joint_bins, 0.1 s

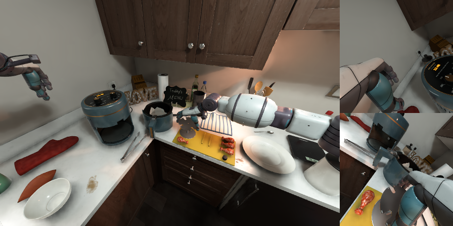R joints 89 48 -89 97 82 -44 -8, 733 -124 1017, 8 -2 -100, 56 83 3, 119, tips 23 -16 150, 30 134 151, 5 137 151. L joints 15 108 4 120 61 -66 73, 600 550 1330, 21 13 -97, -82 -51 -25, 49, tips 22 -23 153, 30 -93 154, 6 -93 154. Torso joints 552. Base. Head 0 36. Camera 139 0 1547, 81 0 -59, 0 -100 0

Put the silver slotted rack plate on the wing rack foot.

128 128 128 128 128 128 128 249 128 128 128 128 128 128 128 128 128 128 128 128 128 128 128 128 105 128 128 128 128 128 128 128 128 128 128 128 128 128 128 128
